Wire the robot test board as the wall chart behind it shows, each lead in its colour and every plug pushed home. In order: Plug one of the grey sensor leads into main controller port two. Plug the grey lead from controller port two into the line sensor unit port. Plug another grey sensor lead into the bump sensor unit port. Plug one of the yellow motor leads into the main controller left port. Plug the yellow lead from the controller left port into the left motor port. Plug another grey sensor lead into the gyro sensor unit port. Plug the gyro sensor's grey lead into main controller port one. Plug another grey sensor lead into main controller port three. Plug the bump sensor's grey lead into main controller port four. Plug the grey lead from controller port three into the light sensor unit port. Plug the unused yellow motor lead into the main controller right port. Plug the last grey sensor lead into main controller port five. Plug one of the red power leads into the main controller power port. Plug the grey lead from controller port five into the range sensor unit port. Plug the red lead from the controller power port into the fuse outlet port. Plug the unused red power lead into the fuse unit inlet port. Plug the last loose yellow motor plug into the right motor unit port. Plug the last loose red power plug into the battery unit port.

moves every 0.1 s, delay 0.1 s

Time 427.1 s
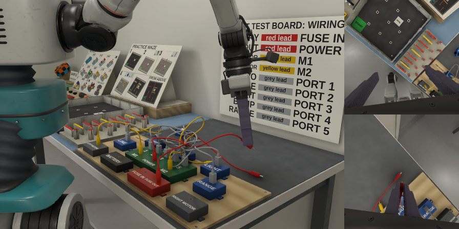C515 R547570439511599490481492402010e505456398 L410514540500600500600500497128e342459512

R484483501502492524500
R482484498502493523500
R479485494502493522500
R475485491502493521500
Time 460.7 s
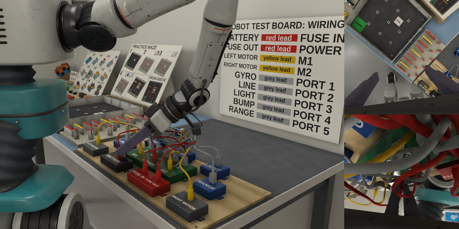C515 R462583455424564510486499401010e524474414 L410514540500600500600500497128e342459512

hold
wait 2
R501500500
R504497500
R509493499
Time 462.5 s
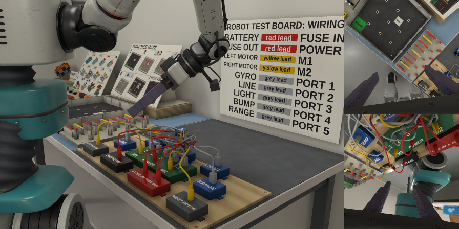C515 R473552454424565511486500401062e503457396 L410514540500600500600500497128e342459512

R500501500500500500540
R500500500500500500525
hold
hold
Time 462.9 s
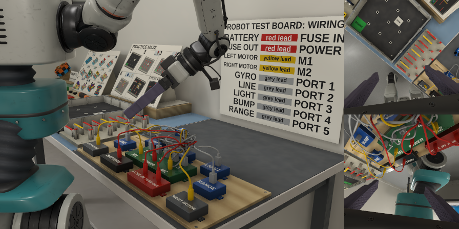C515 R474552454424565511486500401127e503458395 L410515540500600500600500497128e342459512

hold
R506500501
R515499502500500501500
R529499503e511517497
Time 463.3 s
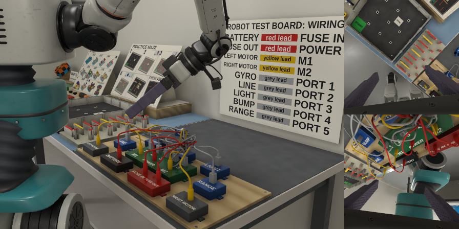C515 R475552454424564511486500401127e503458396 L410514540500600500600500497128e342459512

R542500504e515521498
R552501504500500501500
R558502505
R559507506500500501500
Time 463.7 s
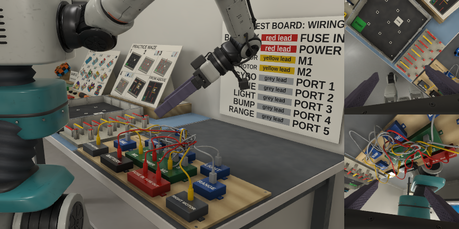C515 R495552456423563511486500401127e510465397 L410514540500600500600500497128e342459512

R559511504
R558516503500500501500
R556520503
R551521503500500500500
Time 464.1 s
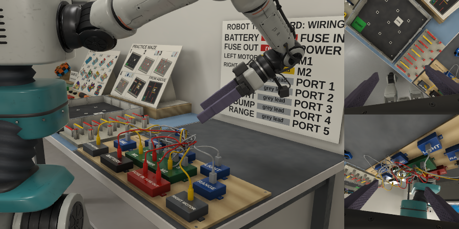C515 R521557458422561511486500401127e522475408 L410514540500600500600500497128e342459512

R543519503
R530515502
R518510501
R508505500
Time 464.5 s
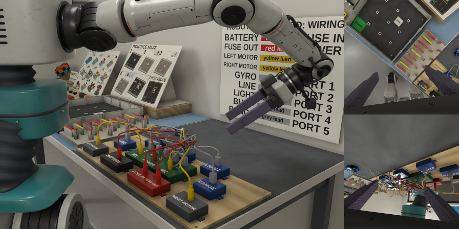C515 R538564459422561511486500401127e530487422 L410514540500600500600500497128e342459512

hold
R500500499500500500500
hold
hold
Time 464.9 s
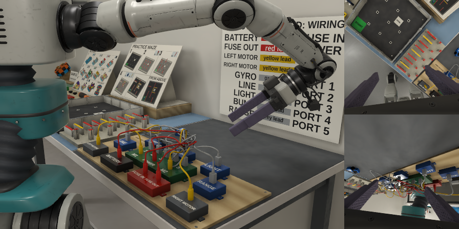C515 R539565459422561511486500401127e531489423 L410514540500600500600500497128e342459512

hold
hold
hold
hold
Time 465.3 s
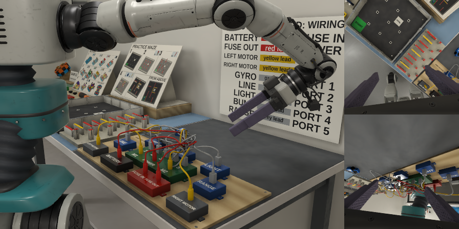C515 R539565459422561511486500401127e531489423 L410514540500600500600500497128e342459512

hold
hold
hold
hold
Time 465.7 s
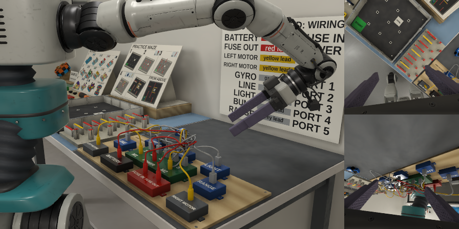C515 R539565459422561511486500401127e531489423 L410515540500600500600500497128e342459512

done
